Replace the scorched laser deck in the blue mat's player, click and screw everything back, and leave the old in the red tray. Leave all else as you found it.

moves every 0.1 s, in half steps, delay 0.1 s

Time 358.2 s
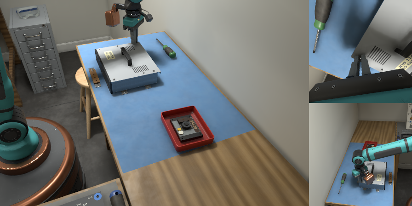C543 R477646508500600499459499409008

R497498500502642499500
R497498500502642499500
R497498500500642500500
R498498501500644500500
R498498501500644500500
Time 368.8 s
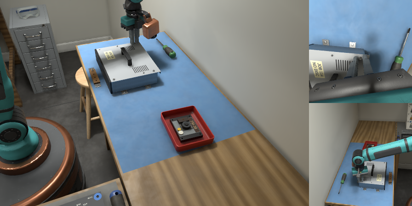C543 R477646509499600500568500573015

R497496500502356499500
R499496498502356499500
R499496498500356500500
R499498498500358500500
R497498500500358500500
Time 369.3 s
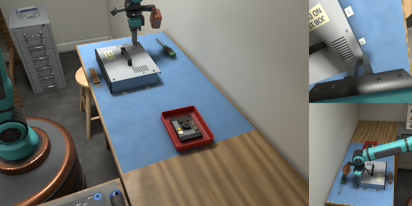C543 R477645509500600500471500596015

R497498500502358499500
R497498500502356499500
R499498498500356500500
R499498498500356500500
R499498498500358500500
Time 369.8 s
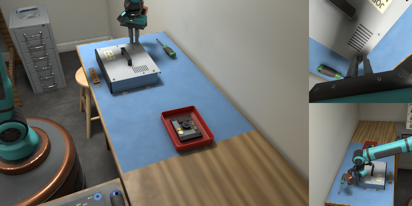C543 R477646509500600500406500533015

R499498498500358500500
R499498498500358500500
R500498500500358500500
R500498500498356501500
R500498500498356501500
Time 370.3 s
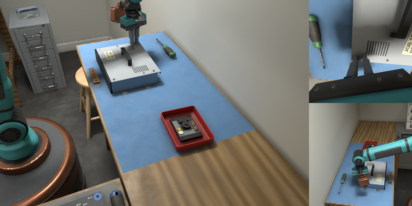C543 R477646508500600500431500427015

R497498500500356500500
R497500500500366500500
R497500500500404500500
hold
hold
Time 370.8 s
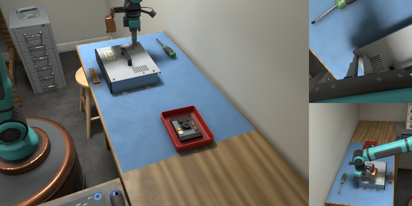C543 R477646508500600500522500403015

R499496498500496500500
hold
hold
hold
R497498500500546500485
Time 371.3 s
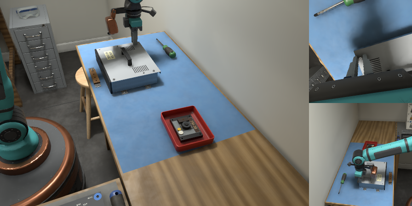C543 R477646508500600500530500405015

R497498500500590500500
R497498500500626500500
R497498500500634500500
R497498500500636500500
R497498500500638500500
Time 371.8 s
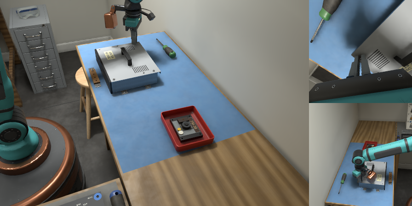C543 R477646508500600500471500404007

R497498500500638500500
R497498500500638500500
R497498500500636500500
R497498500500636500500
R499498498500636500500
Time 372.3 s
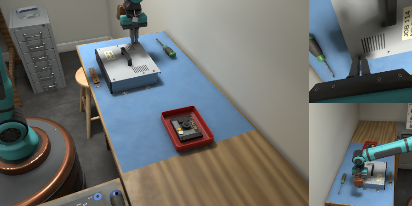C543 R477646508500600500404500473007

R499498498500638500500
R499498498500638500500
R497498500500638500500
R497498500500638500500
R497498500499636498500
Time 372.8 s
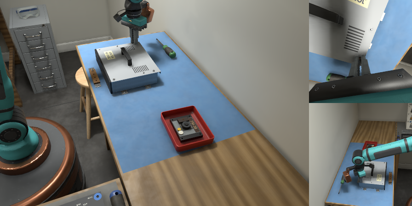C543 R477646509499600500426500567007

R499498498499636498500
R500498500499636498500
R500498500500638500500
R500498500500626500500
R497498500500586500500
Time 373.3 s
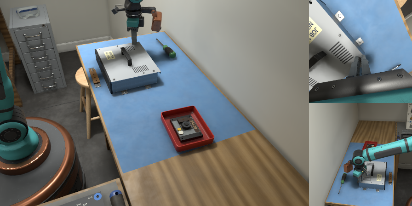C543 R477646509500600500516500599008

R497498500
hold
hold
hold
R497498500500538500500
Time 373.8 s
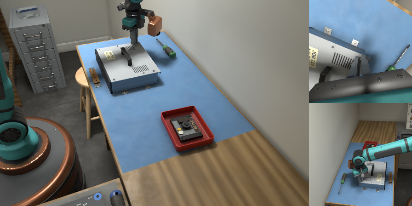C543 R477646508500600500551500586007

R497498500500568500500
R497498500500566500500
R499498498500538500500
hold
hold
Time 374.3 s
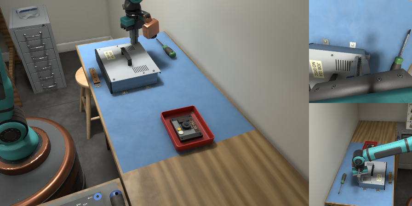C543 R477646509500600500575500566008

hold
R499498498500502500510
R499498498500500500509
R497496500
R493484497
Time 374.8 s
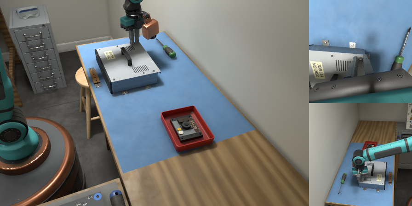C543 R477646508500600500576500565016

R484472492
R459472473
R427482454
R397490431500498500500
R379496417
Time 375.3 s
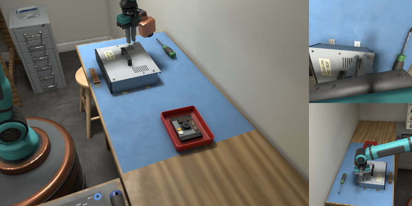C543 R472642505500600500576500565016

R376498402
R380498392500498500500
R390498382
R398498381
R415506396498498501500
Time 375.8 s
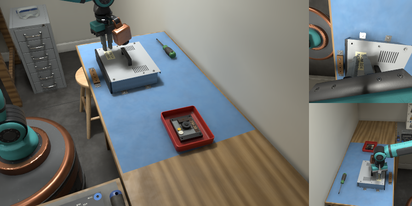C543 R447642485500600501575499566016

R433516417
R461546449
R481570474
R493576490
R498564497
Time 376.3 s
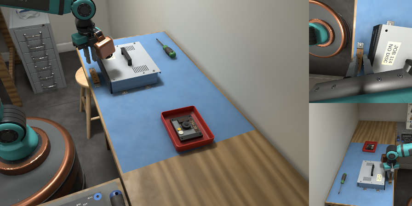C543 R435648469500600501575500567016

R497540500
R497522500
hold
hold
hold
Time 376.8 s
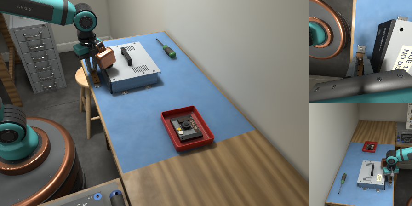C543 R434658469499600500575500567016

R500498500
hold
hold
R499498498500500500484
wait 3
R497492500
R497484500
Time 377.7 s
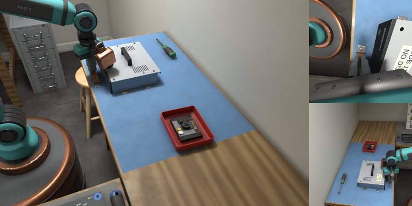C543 R434658469499600500575500567008

R499472498499478498500
R499464498500440500500
R500458500500402500500
R498454501502378499500
R497452500502368499500
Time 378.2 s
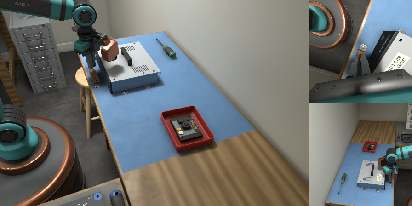C543 R434652469500600500546500589008

R497452500502364499500
R500452500500362500500
R500456503500360500500
R501460509500358500500
R502470520500356500500
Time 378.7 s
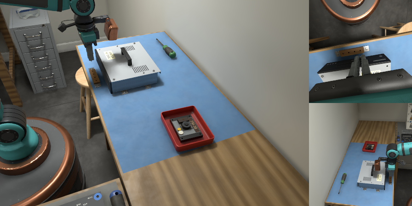C543 R434642469500600500450500586008

R506482535500356500500
R508492546500354500500
R509496550501356502500
R509498553501356502500
R510498555500356500500
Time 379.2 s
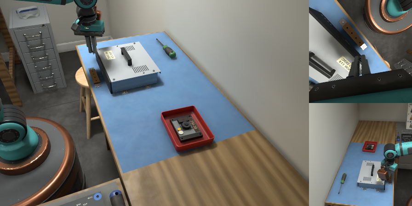C543 R436639477500600500400500498008

R510498555500356500500
R510498555500356500500
R509498553500356500500
R509500550500354500500
R508504539500356500500
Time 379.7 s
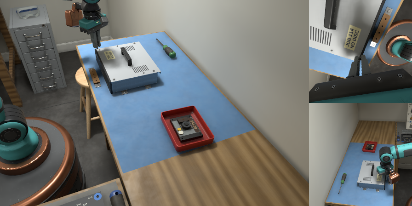C543 R438639488500600500443500418008

R505510524500366500500
R501518512500394500500
R498518504500428500500
R498512501500462500500
hold
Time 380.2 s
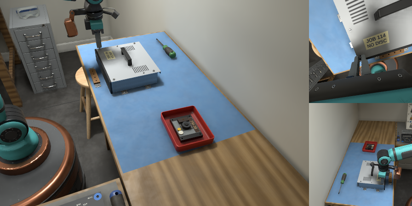C543 R439642493500600500530500405008

hold
hold
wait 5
R499502498
R499506498
R499510498
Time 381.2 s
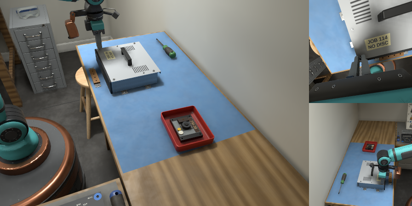C543 R439643493500600500534500406008

R497512500
R497512500
R497498500
hold
hold
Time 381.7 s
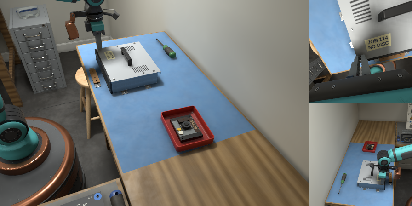C543 R439644493500600500534500406008

hold
hold
R499498498
hold
R500500500
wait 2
R498500501
hold
R496500501
hold
R496500498
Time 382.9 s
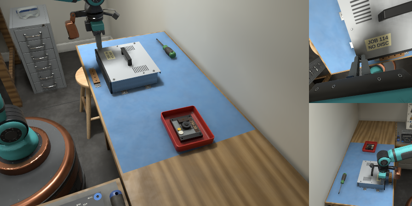C543 R439644493500600500534500406008

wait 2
R498500497
R499500496
hold
R500502497
R500500500
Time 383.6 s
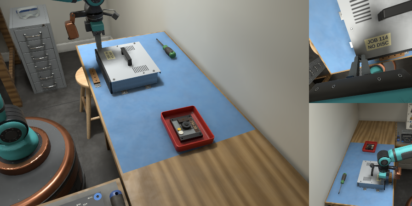C543 R439644493500600500534500406008

hold
R500498503
R498500501
hold
R497502500
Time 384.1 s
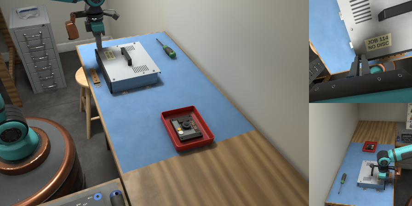C543 R439644493500600500534500406008

hold
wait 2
R500500500
R501500502
R500500503
R498502504
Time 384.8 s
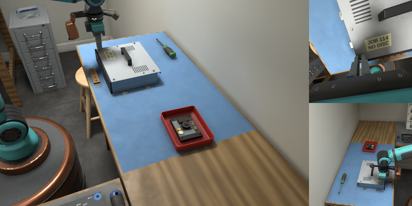C543 R439644493500600500534500406008

R497502502
R494500502
R494500499
R493500497
hold
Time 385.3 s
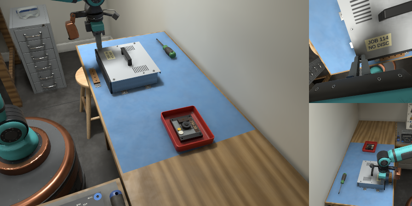C543 R439644493501600500534499406008

R496500495
R499502496
hold
R502502496
R503500498
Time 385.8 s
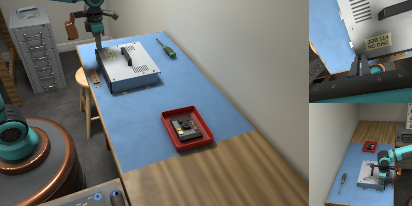C543 R439644493500600500534500406008

R504500499
R501500502
R500500503
hold
R498500501
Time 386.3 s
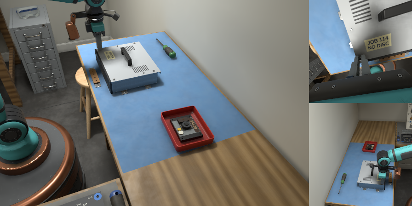C543 R439645493500600500534500406008

R497498500
hold
hold
R497500500
R497502500
R497504500
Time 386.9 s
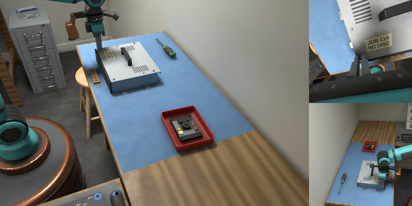C543 R439645493500600500534500406008

hold
hold
hold
R500498500500500500510
R500498500500500500507
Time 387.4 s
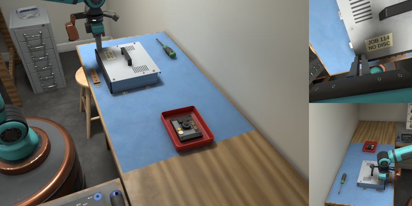C543 R439646493500600500534500406008

hold
hold
hold
hold
R497498500500546500485
R497498500500592500500
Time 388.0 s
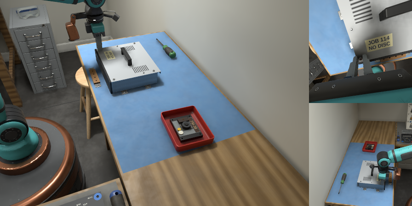C543 R439646493500600500534500406015

R497498500500630500500
R497498500500640500500
R497498500502644499500
R497498500502644499500
R497498500502644499500
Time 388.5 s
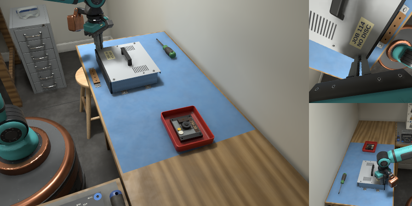C543 R439646493500600499445499417008

R497498500502644499500
R498498501502644499500
R498498501502642499500
R498498501502642499500
R498498501502642499500
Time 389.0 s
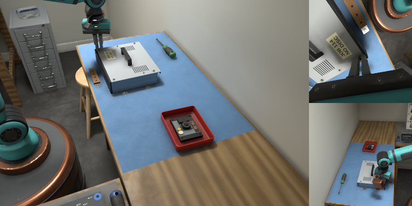C543 R439646493500600499400500506008

R498498501502644499500
R498498501502644499500
R498498501502644499500
R498498501500642500500
R498498501500642500500
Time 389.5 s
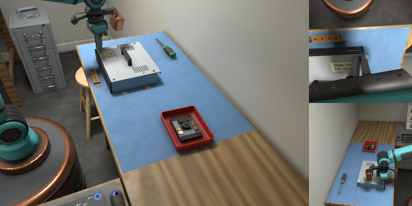C543 R439646493499600500456500590008

R500498500499642498500
R500498500499644498500
R500498500499644498500
R500498500500644500500
R499498498500642500500
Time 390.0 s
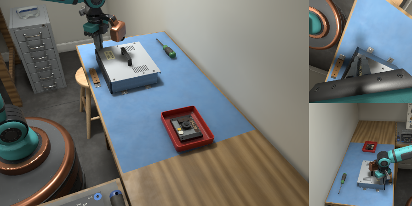C543 R439646493500600500555500583008

R499498498500642500500
R499498498500642500500
R499498498500644500500
R499498498500644500500
R499498498500644500500
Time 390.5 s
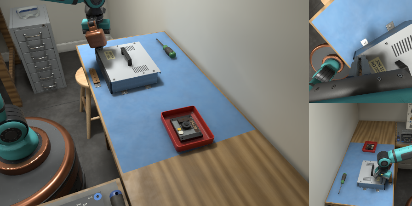C543 R439646493500600500600500494008

R499498498500634500500
R497498500498596501500
hold
hold
R497498500500504500500
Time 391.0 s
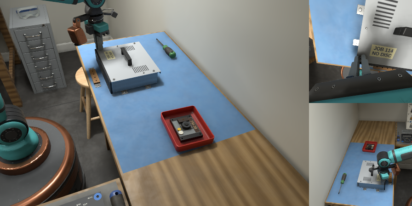C543 R439646493500600500570499429008

hold
hold
hold
R497496500501452502510
R497496500501406502507
R497496500500370500500
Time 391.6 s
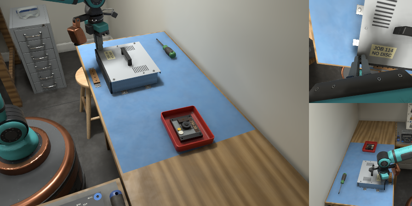C543 R439646493500600500573500431009

R499496498500360500500
R499496498500358500500
R499496498500356500500
R499498498500356500500
R497498500502356499500
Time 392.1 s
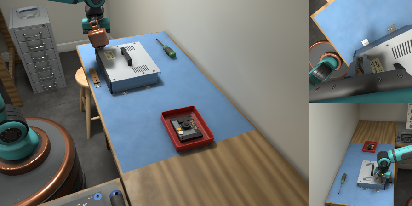C543 R439645493500600500597500523015

R497498500502358499500
R497498500502358499500
R499498498500358500500
R499498498500356500500
R499498498500356500500
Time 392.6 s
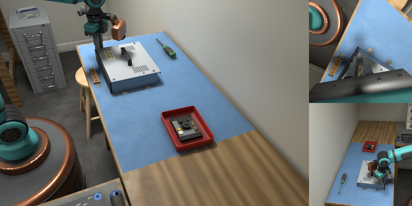C543 R439645493500600500539500592015

R499498498502356499500
R499498498502358499500
R499498498500358500500
R499498498500358500500
R499498498500356500500
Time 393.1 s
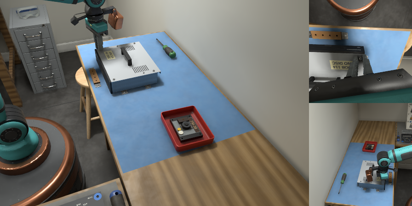C543 R439645493500600500431500573015

R499498498500356500500
R497496500500356500500
R498496501500358500500
R500498500501358502500
R499498498501358502500
